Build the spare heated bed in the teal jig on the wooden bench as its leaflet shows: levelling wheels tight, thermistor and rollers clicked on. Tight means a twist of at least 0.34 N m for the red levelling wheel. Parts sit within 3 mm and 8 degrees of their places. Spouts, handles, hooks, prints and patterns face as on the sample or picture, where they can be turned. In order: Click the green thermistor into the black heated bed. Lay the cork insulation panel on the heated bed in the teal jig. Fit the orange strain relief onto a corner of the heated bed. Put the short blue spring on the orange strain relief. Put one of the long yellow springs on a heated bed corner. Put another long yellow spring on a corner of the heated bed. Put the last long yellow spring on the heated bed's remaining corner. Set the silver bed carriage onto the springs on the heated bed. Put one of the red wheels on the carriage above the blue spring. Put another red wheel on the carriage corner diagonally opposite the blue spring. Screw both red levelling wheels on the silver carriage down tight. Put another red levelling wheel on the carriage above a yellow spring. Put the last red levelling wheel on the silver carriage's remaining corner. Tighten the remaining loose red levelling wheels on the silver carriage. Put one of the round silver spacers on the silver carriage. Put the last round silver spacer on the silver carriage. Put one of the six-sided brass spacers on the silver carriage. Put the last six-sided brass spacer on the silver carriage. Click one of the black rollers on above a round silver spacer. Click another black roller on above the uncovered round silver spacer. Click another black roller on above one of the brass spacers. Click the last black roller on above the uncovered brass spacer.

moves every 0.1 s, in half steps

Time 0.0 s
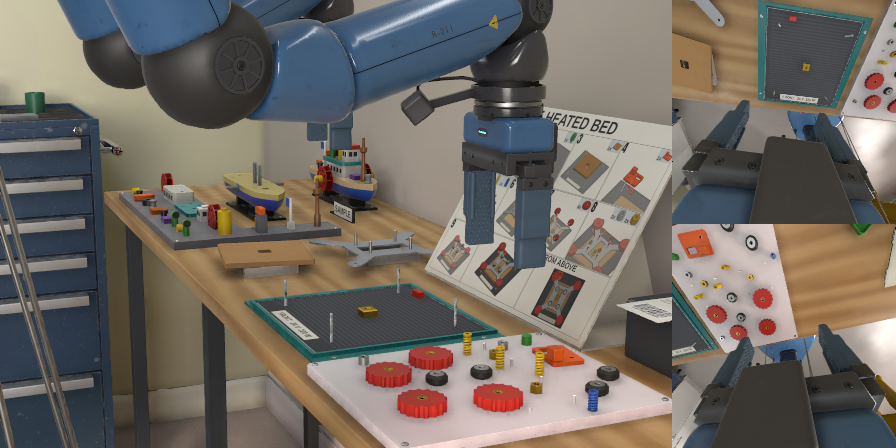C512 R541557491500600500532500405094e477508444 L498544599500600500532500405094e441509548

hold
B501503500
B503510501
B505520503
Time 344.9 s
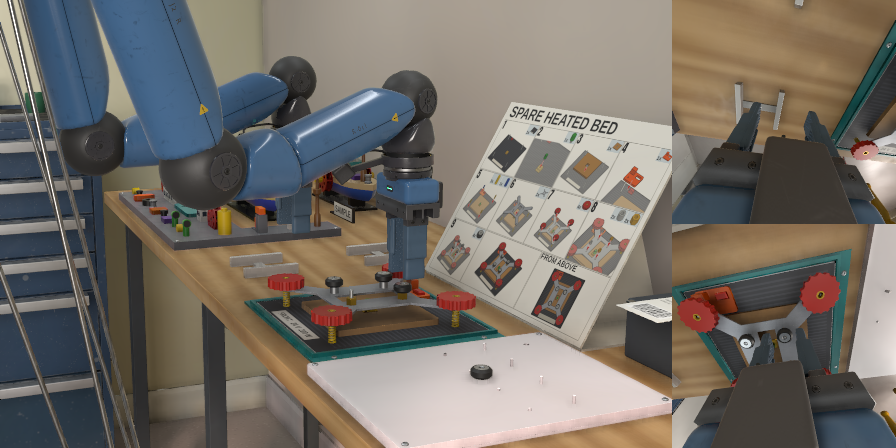C512 R524586585500600500538500408034e463541534 L482584652500600500538501407064e412545620

hold
hold
hold
hold
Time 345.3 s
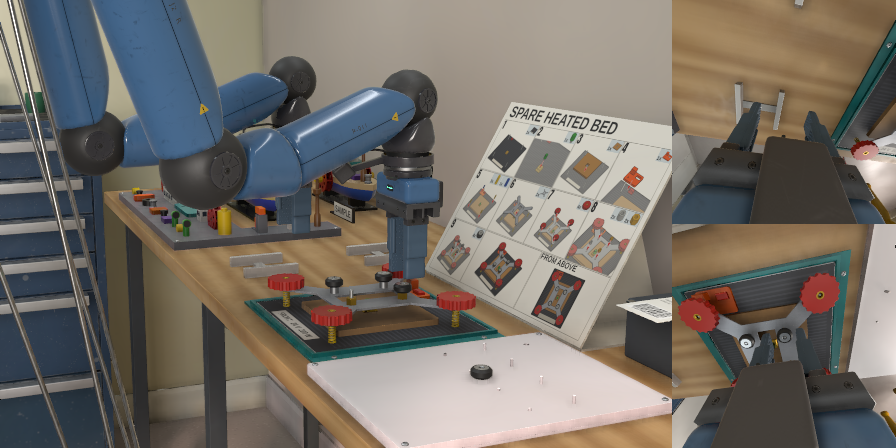C512 R524586585500600500538500408034e463541534 L482584652500600500538501407064e412545620

hold
R502500489500506500500
R506500476500514500503
R512500459500522500500
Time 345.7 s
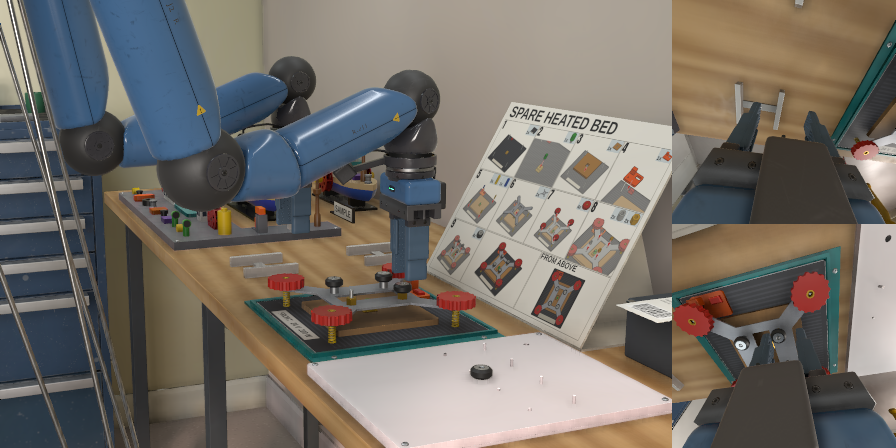C512 R525586581500600500532500405034e463542533 L482584652500600500538500407064e412545620

R516500445500530500500
R517502436500536500500
R519500435500536500500
R519500435500536500500
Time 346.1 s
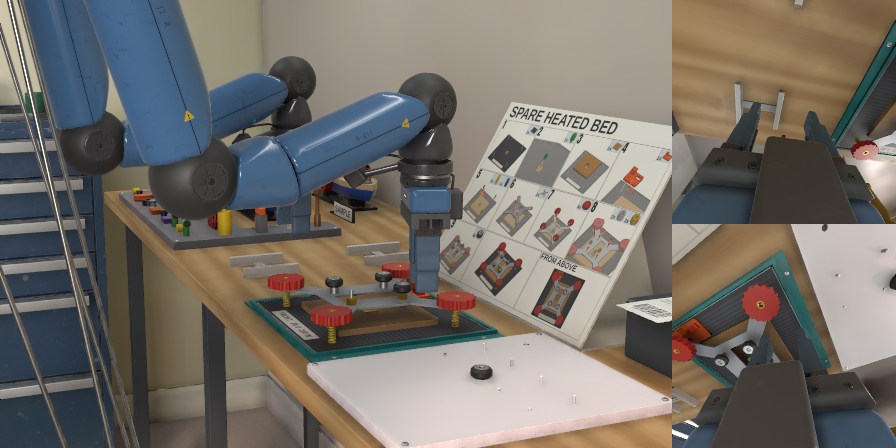C512 R529586567500600501505501400037e462543528 L482584652500600500538500407064e412545620

R519500435498538501500
R519502435498538501500
R519502435500536500500
R519500435500536500500
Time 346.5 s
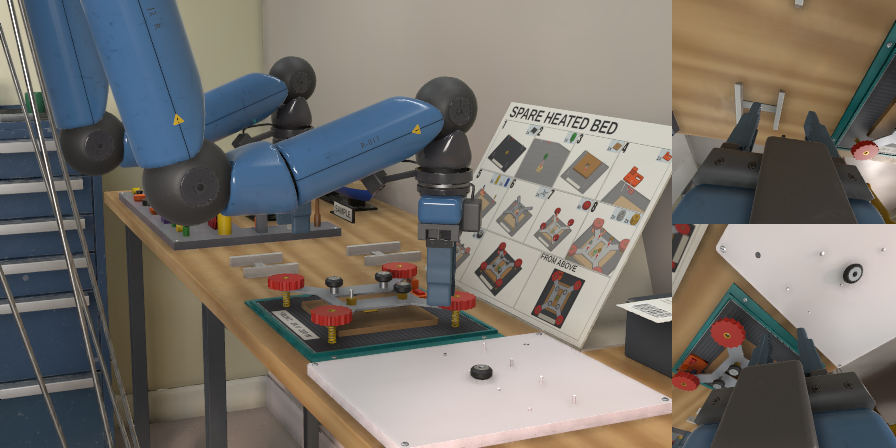C512 R533586553500600501476500403037e461544523 L482584652500600500538500407064e412545620

R519500435500536500500
R519500435499536498500
R519500435497536499500
R519500435498536501500
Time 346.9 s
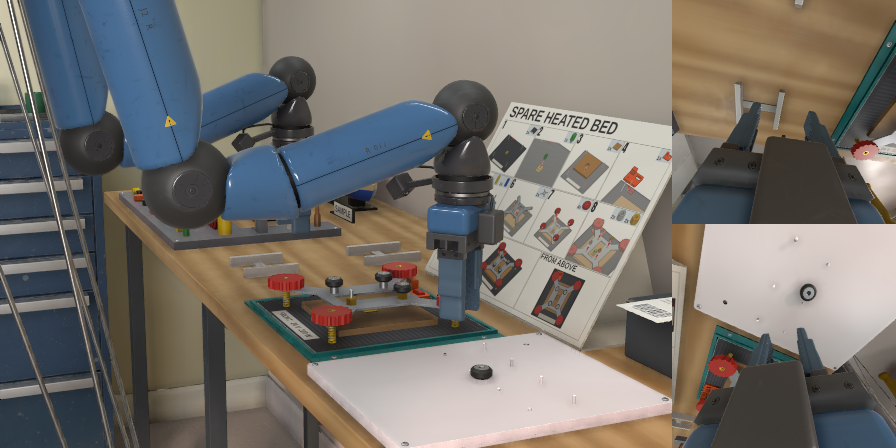C512 R537586538500600500450500413037e461544520 L482584652500600500538500407064e412545620

R519500437500536500500
R517500442500532500500
R513500450500528500500
R508500465498520501500
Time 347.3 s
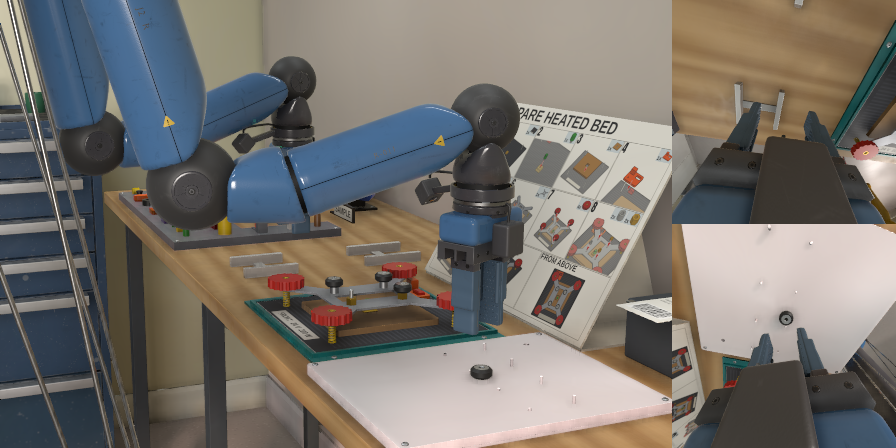C512 R541586526500600501431500428037e463544517 L482584652500600500538501407064e412545620

R505500479497512499500
R504500492
hold
hold
hold
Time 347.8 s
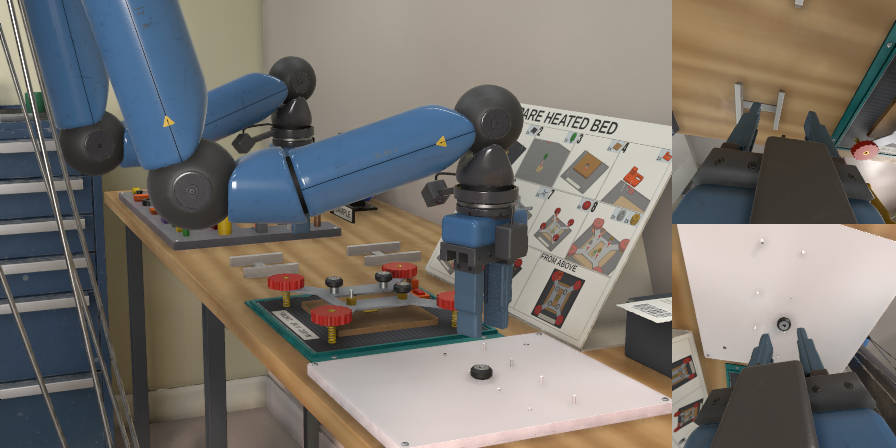C512 R542586524500600500429500430037e463543517 L482584652500600500538500407064e412545620

R500508500
R500518500
R498530501501500502500
R498542501
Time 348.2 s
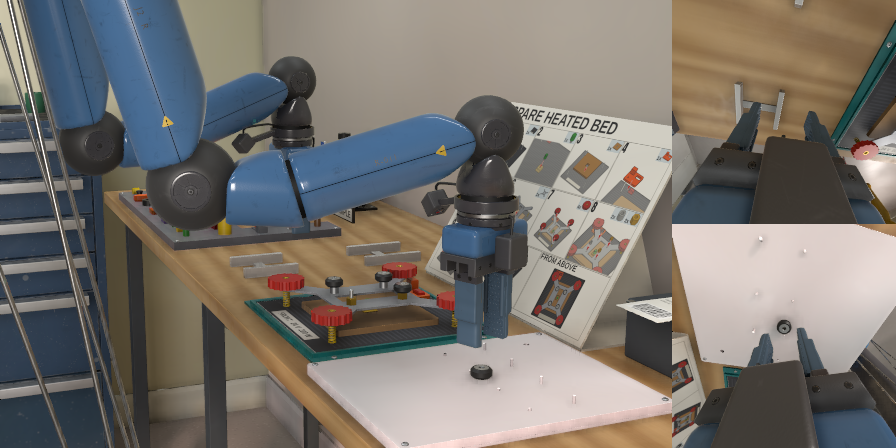C512 R542590525500600500429500430037e463544517 L482584652500600500538501407064e412545620

R499542498
R499536498
R500524500
R500514500
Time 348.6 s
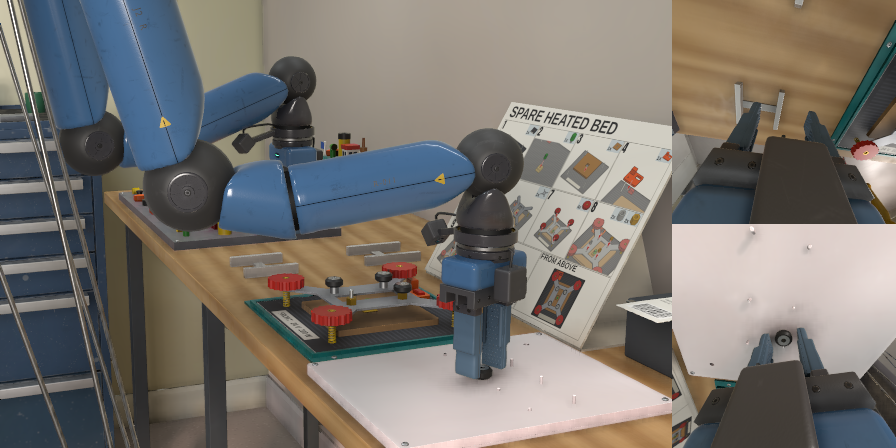C512 R541598524499600500429500430037e462544517 L482584652500600500538501407064e412545620

R500506500
hold
hold
R500498500502500499463
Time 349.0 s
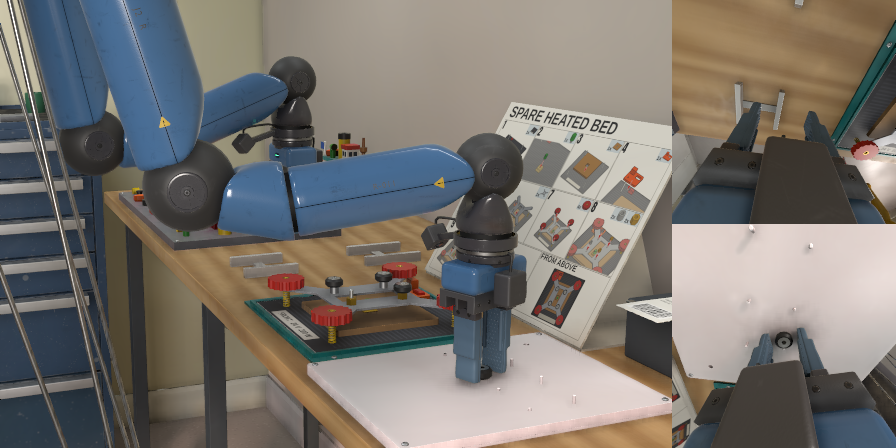C512 R541599524500600500429500430037e462544517 L482584652500600500538501407064e412545620

hold
R500500500500500500500
hold
hold
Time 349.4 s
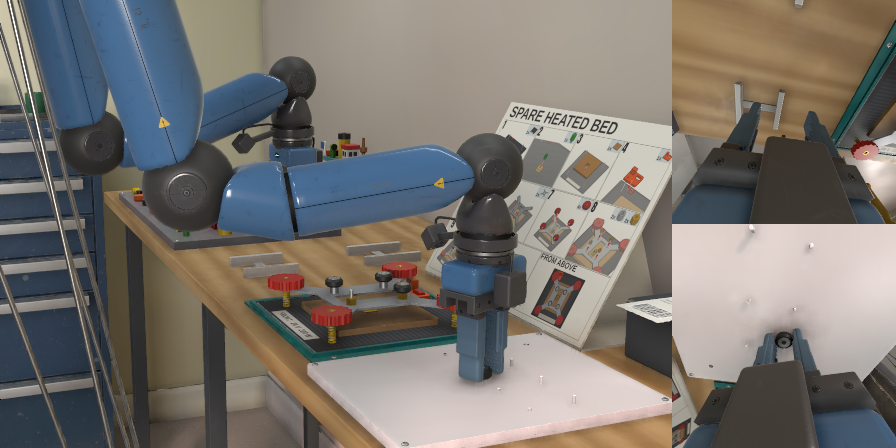C512 R541599524500600501429500430024e462544517 L482584652500600500538501407064e412545620

hold
hold
hold
R500486500
R500472500
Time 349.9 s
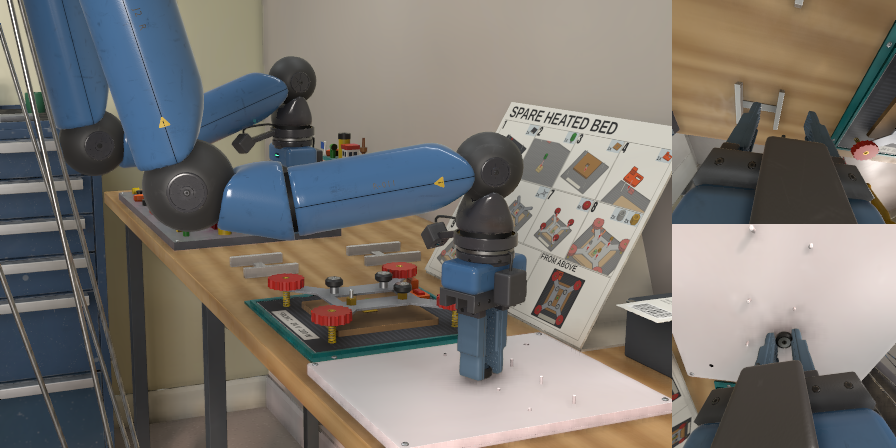C512 R542598524500600501429500430023e462544517 L482584652500600500538501407064e412545620

R499452503
R495436508500498500500
R482446526500492500500
R470466545500484500500
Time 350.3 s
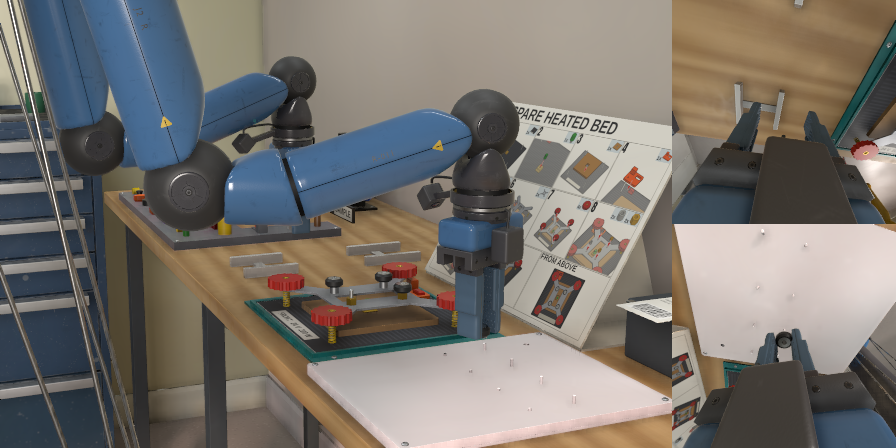C512 R540587527500600501431501428023e462544517 L482584652500600500538501407064e412545620

R456484565500478500500
R445494582501474502500
R440500591500472500500
R440500591500472500500
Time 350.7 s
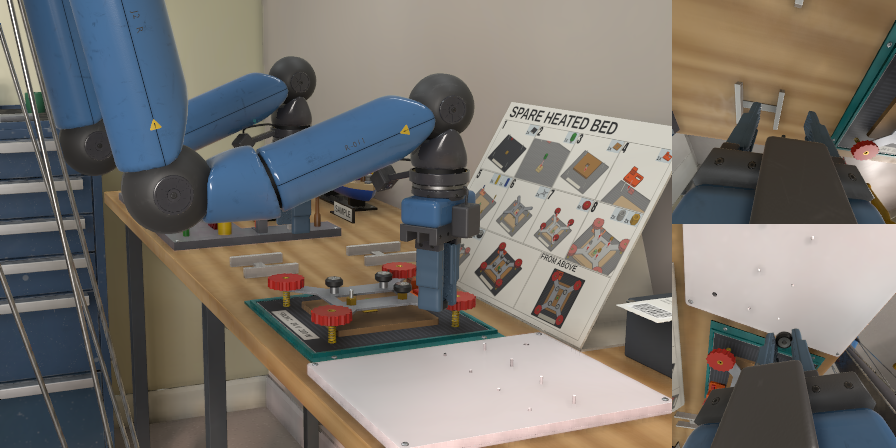C512 R529585544500600500446500416023e455545520 L482584652500600500538501407064e412545620

R440500591501472502500
R442500590501472502500
R445500587502472499500
R448500579502474499500
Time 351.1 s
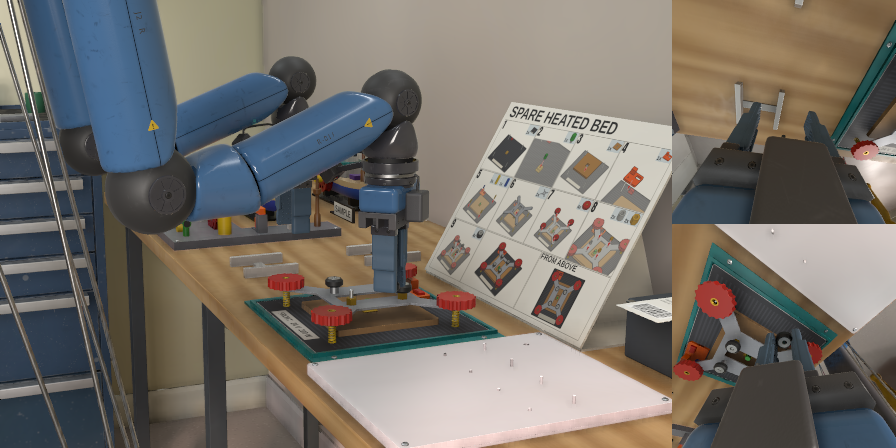C512 R516584564501600500465500406023e451546522 L482584652500600500538501407064e412545620

R456502565501480502500
R466502551501484502500
R477500536500488500500
R489498521502494499500
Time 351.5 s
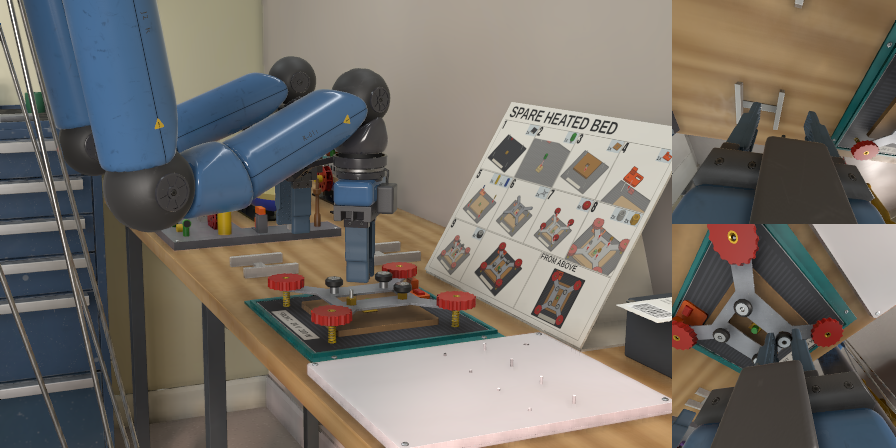C512 R508585576501600499478499403023e450545524 L482584652500600500538501407064e412545620

R495498508
hold
R500500500
hold
R500500500
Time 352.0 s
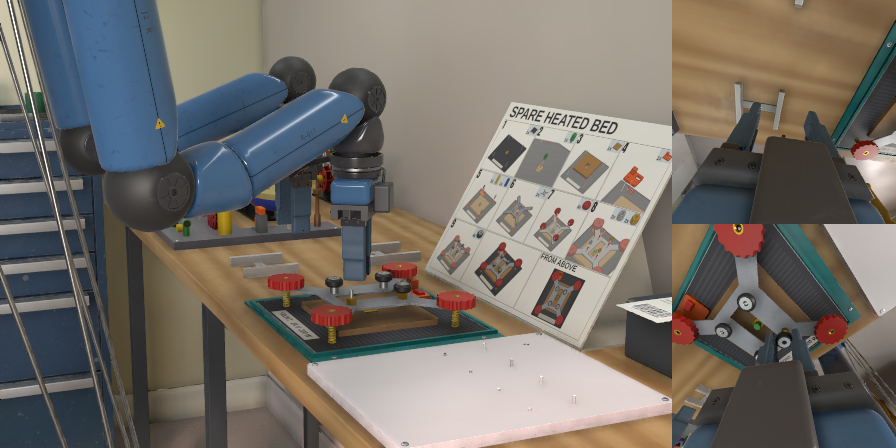C512 R507585577501600500478500402023e450545524 L482584652500600500538501407064e412545620

R496506501498498501500
R490512502
R490514502501500502500
R494514500
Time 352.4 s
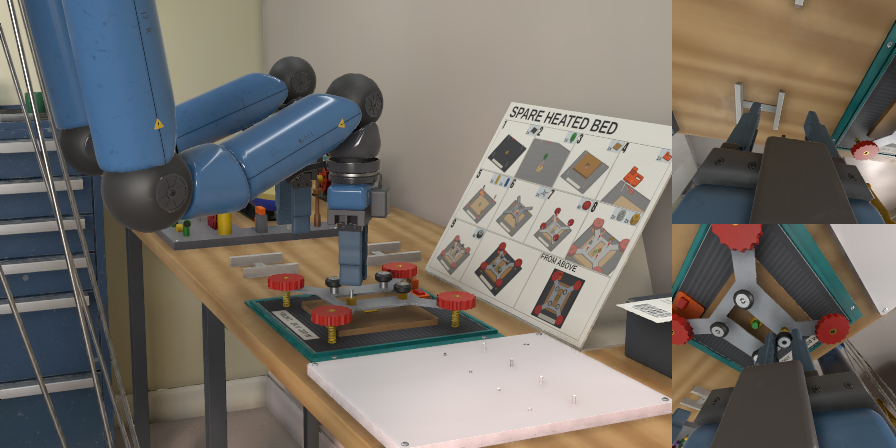C512 R506587577500600500479500402023e450546523 L482584652500600500538501407064e412545620

R496514501
R498516501
R500516500
R500518500
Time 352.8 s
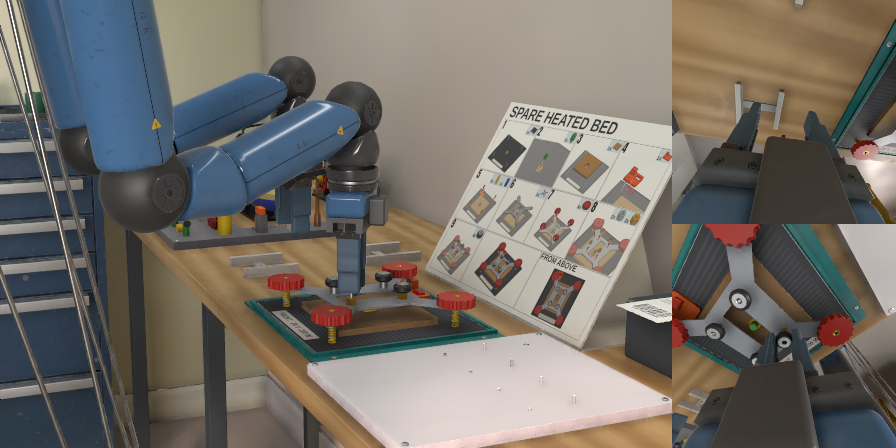C512 R505590577499600500479500402023e449546523 L482584652500600500538501407064e412545620

R500510500
R500502500
hold
hold
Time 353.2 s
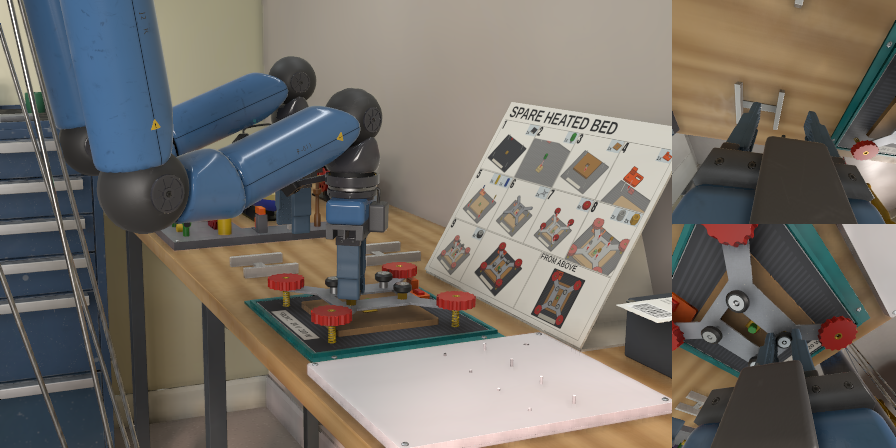C512 R505591577499600500479500402023e449546523 L482584652500600500538501407064e412545620

R500500500500500500511
hold
hold
hold
hold
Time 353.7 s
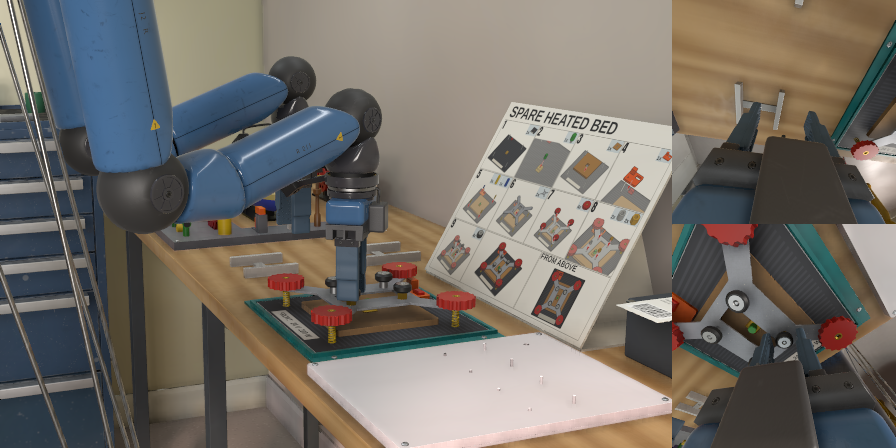C512 R505591577500600500479500402034e449546523 L482584652500600500538501407064e412545620

hold
R500496500
R500488500
R500482500
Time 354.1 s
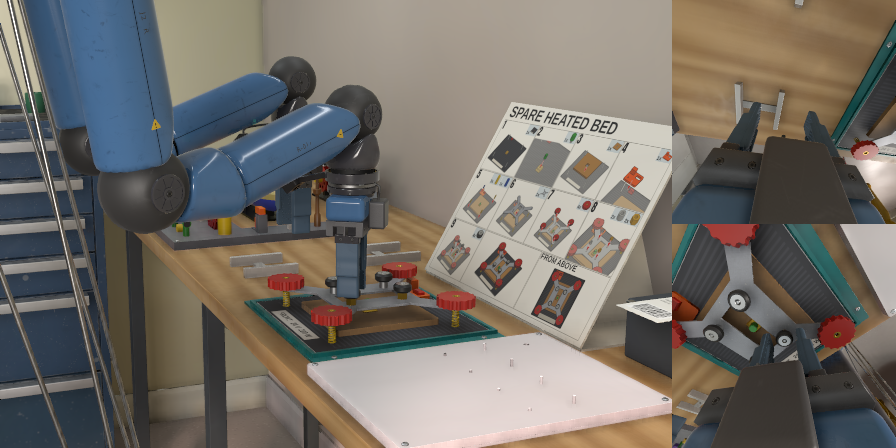C512 R505589577500600500479500402034e449546523 L482584652500600500538501407064e412545620

R500484500
R500488500
hold
hold
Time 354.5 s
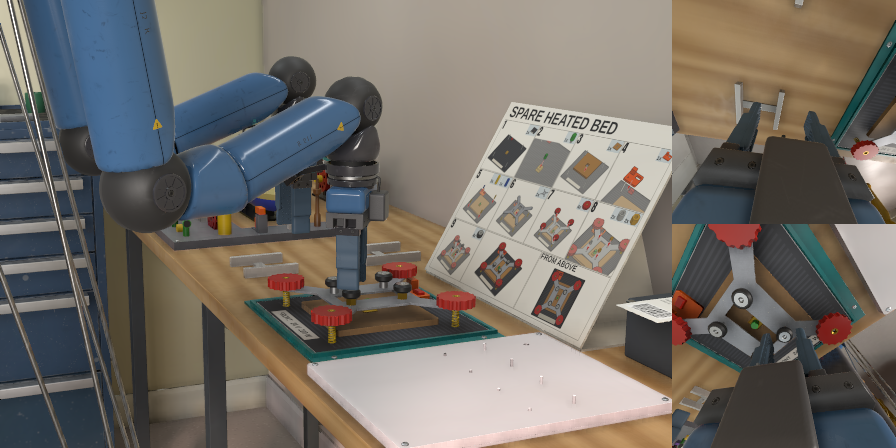C512 R505587577500600500479500402034e449546523 L482584652500600500538501407064e412545620

R500500500500498500466
hold
hold
hold
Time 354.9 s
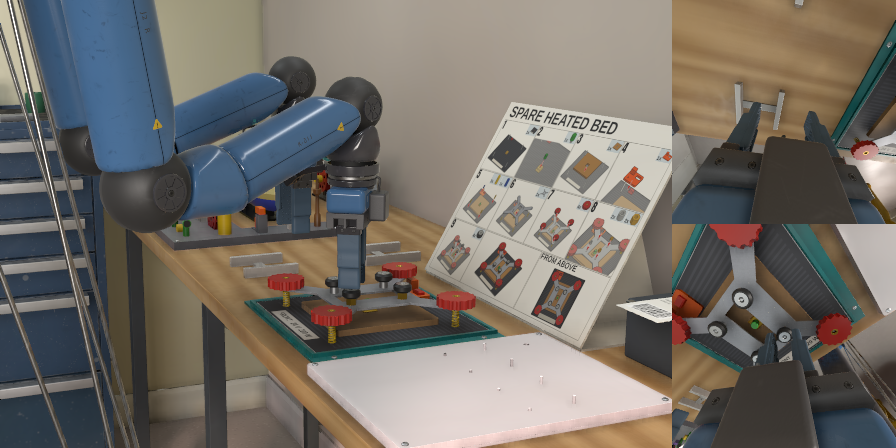C512 R506588577500600500480500402016e449546523 L482584652500600500538501407064e412545620

hold
hold
R500502500
R500508500
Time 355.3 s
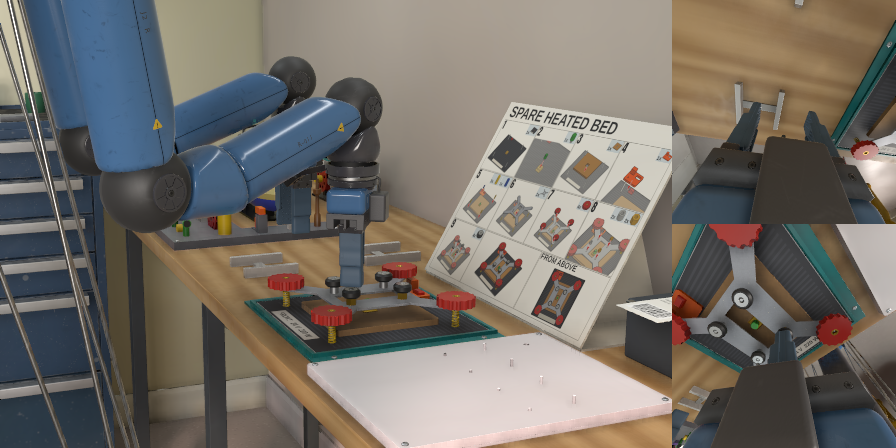C512 R506588577500600500480500402000e449546523 L482584652500600500538501407064e412545620

R500514500
R500520500
R499526498
R499534498
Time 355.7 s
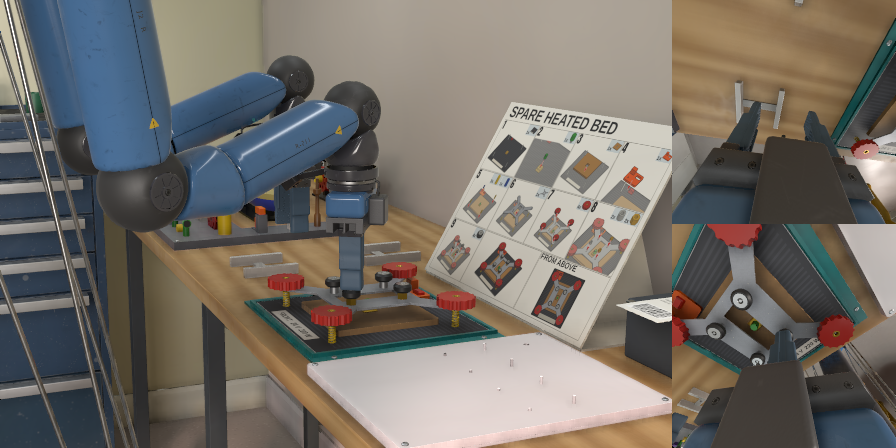C512 R506589577501600500480501402000e449545523 L482584652500600501538500407064e412545620

R499538498
hold
R505504502500500500510
R505504502500500500505
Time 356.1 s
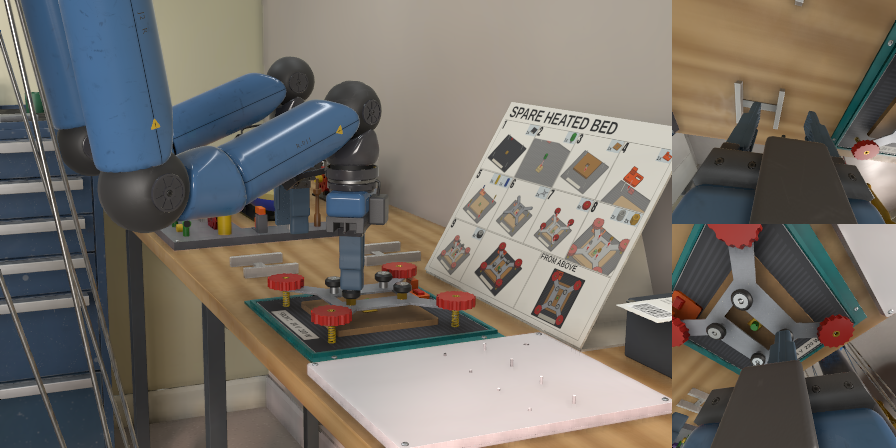C512 R506589578500600500480500402000e449546523 L482585652500600500538501407064e412545620

R505504502
hold
hold
hold
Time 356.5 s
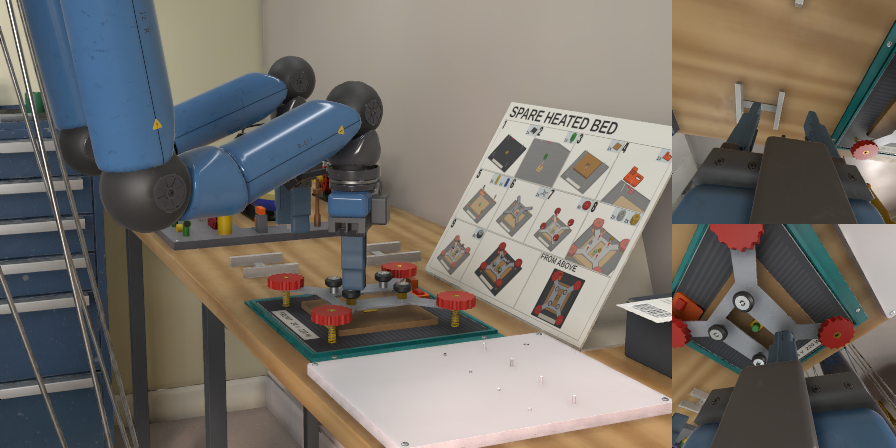C512 R506589578501600500480500402000e450546524 L482584652500600500538501407064e412545620

R497500499501500502534
R495496498
R494494496500502500500
R497494497
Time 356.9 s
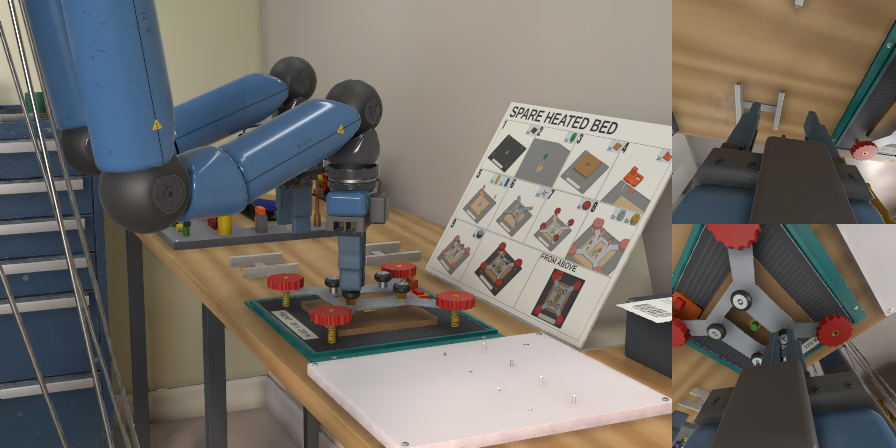C512 R506588577500600500479500402018e449546523 L482584652500600500538501407064e412545620

R497496499
hold
R500500500500500500466
hold
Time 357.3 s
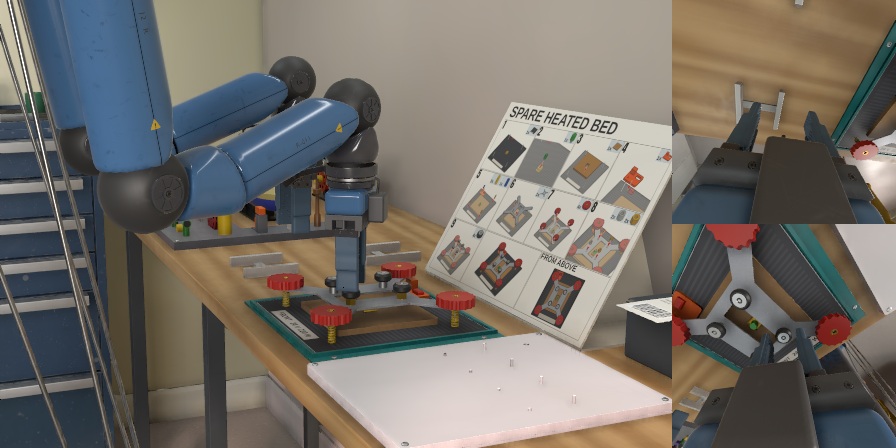C512 R505588577500600500479500402034e449546523 L482584652500600500538501407064e412545620

hold
hold
hold
hold
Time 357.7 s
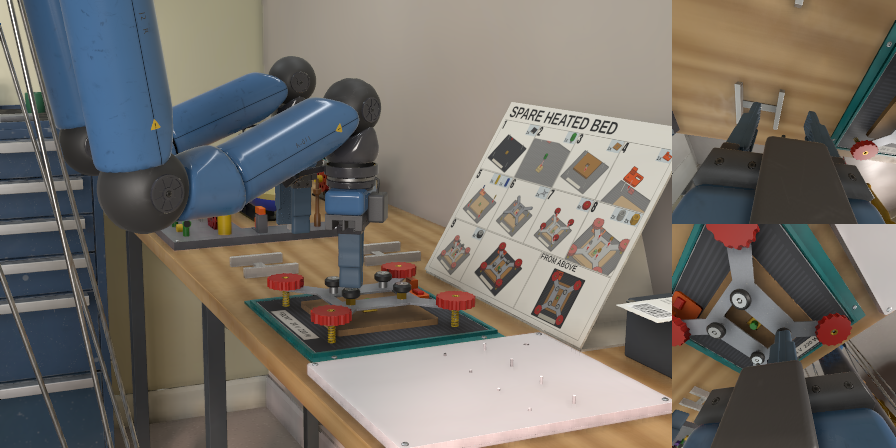C512 R505588577500600500479500402000e449546523 L482584652500600500538501407064e412545620

hold
hold
R500504500
R500512500
R499522498
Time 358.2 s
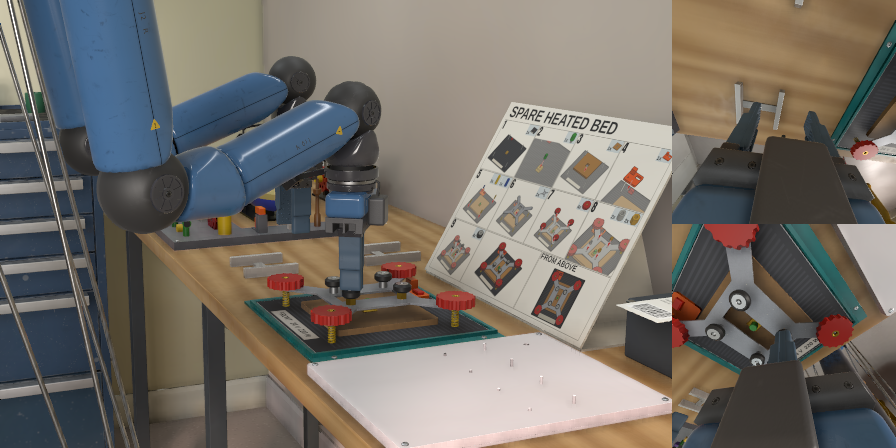C512 R505589577500600500479501402000e449546523 L482584652500600500538501407064e412545620

R499532498
R499544498
R499550498
R499554498
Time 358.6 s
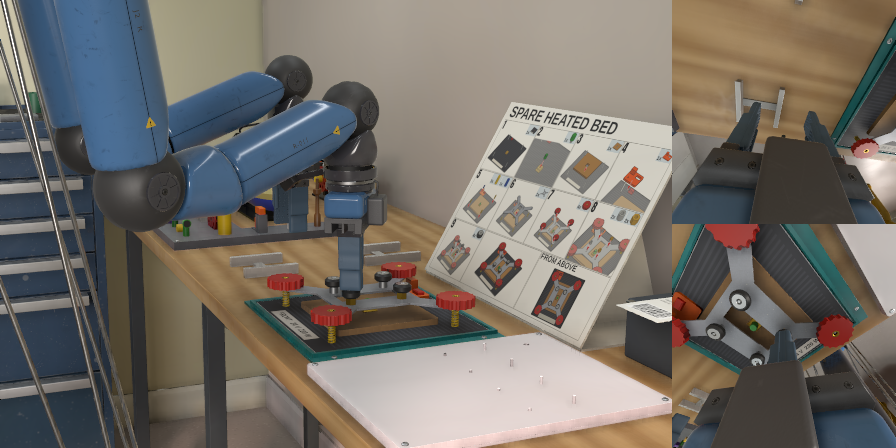C512 R505589577501600501479501402000e449545523 L481584651500600501538500407064e412545620

R508504504500500500510
R508504504500500500505
hold
hold
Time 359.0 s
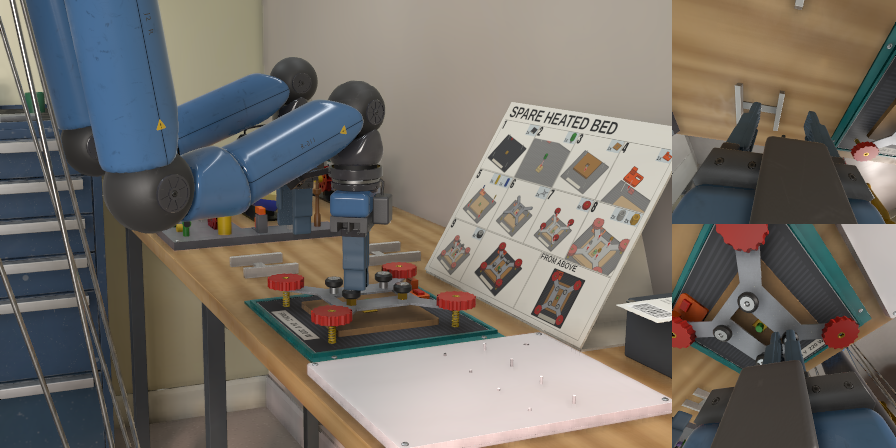C512 R507589578501600500479500402003e450546524 L483585652499600500538500407064e412546620

hold
R499494496500500500540
R503488497500500500540
R509484501500500500540
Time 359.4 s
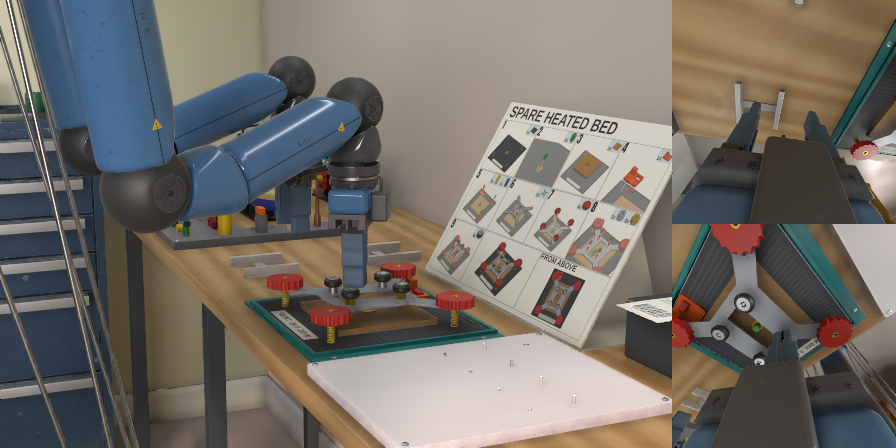C512 R507587577501600500479501402010e449546523 L482584652500600500538501407064e412545620

R506484500500500500540
R502490499500500500531
hold
hold
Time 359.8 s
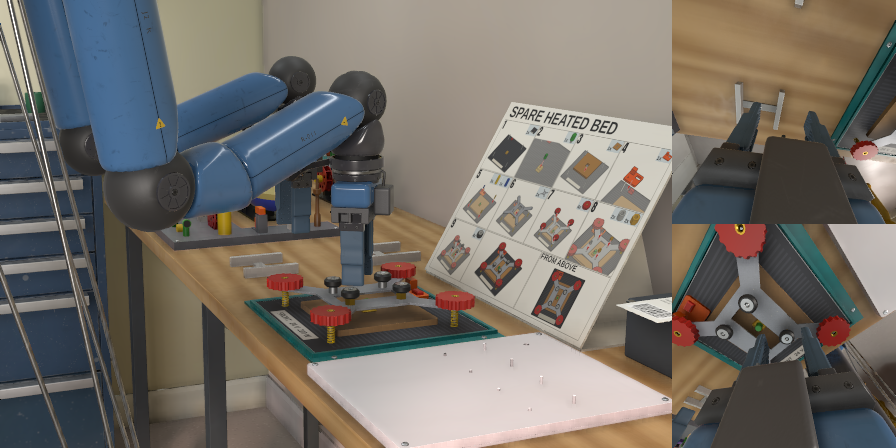C512 R507586577501600500479501402048e450545524 L482584652500600500538501407064e412545620

hold
hold
hold
R500498489500496500540 L500500500500500500530
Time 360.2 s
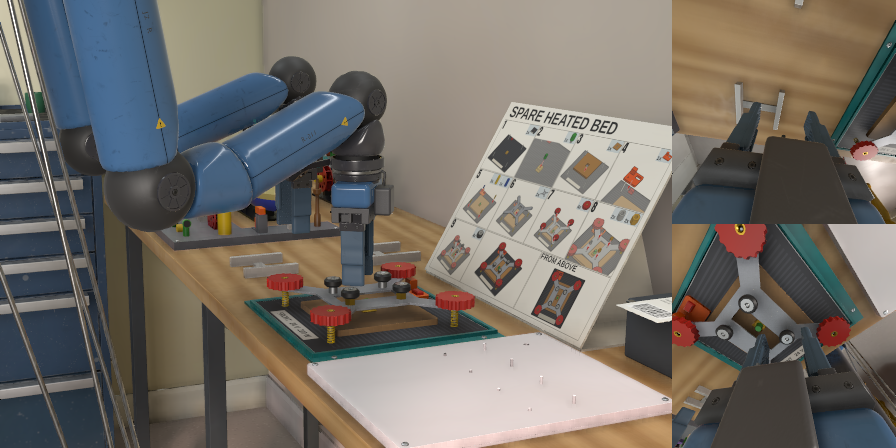C512 R508586577501600500479501402054e450545524 L482584652500600500538501407064e412545620

R504498475500492500540
R509498454500484500532
R512498434500478500500
R515498413500472500500
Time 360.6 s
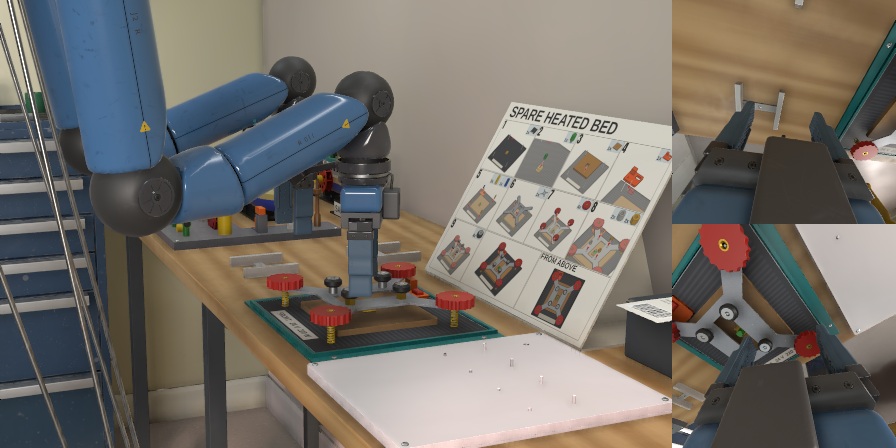C512 R510585565500600501493501400090e447546520 L482584652500600500538500407087e412545620

R517498402500468500500
R517496398500466500500
R517496398498466501500
R518498404497468499500
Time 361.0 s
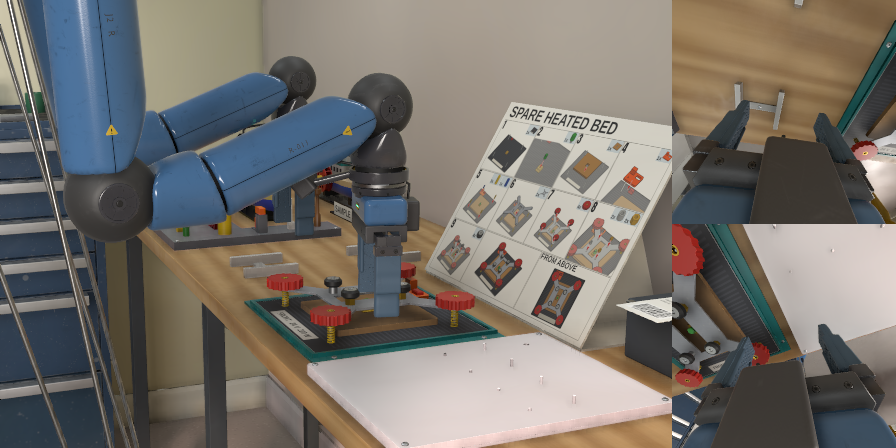C512 R514584543500600501519501402094e442546515 L482584652500600500538500407094e412545620

R517498413497470499500
R513498427497476499500
R511498443498482501500
R508498463498486501500
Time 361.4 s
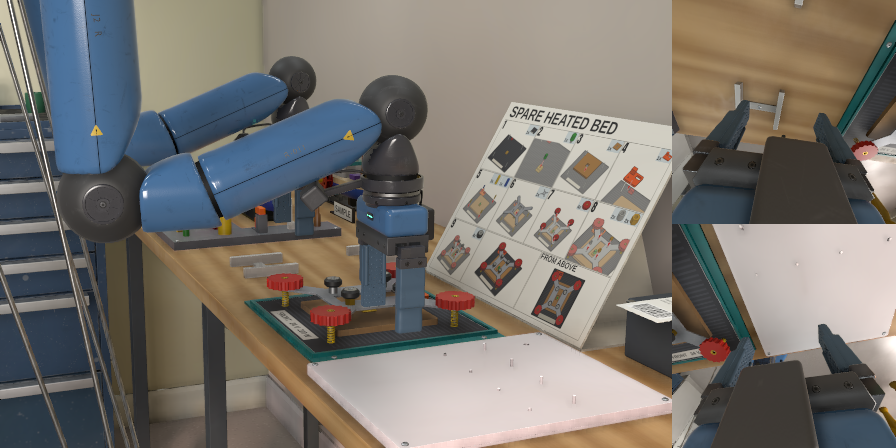C512 R516584528500600501535501406094e440546515 L482584652500600500538500407094e412545620

R505498479497492499500
R503500490
hold
R500500500500500500500
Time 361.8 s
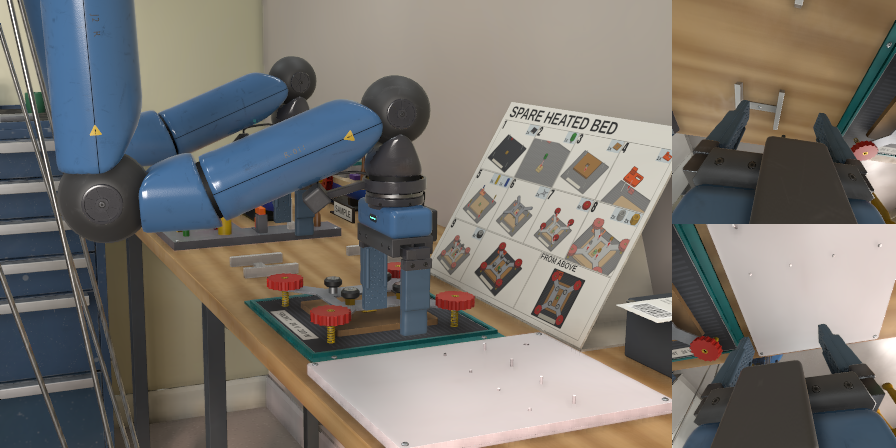C512 R517584526500600500537500407094e440546515 L482584652500600500538501407094e412545620

hold
hold
hold
hold
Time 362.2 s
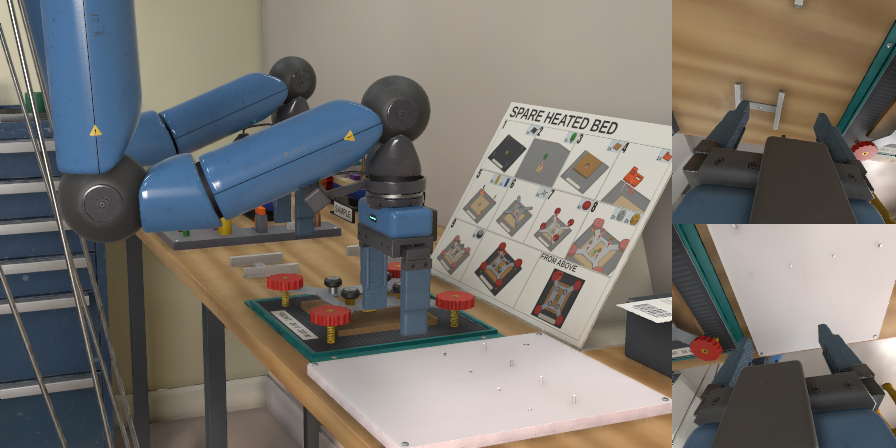C512 R517584526500600500538500407094e440546515 L482584652500600500538501407094e412545620

hold
hold
hold
hold
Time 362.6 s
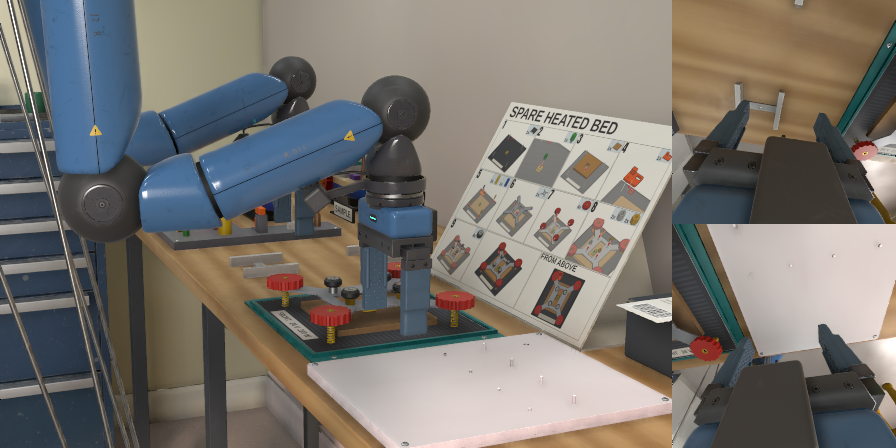C512 R517584526500600500538500407094e440546515 L482584652500600500538501407094e412545620

done
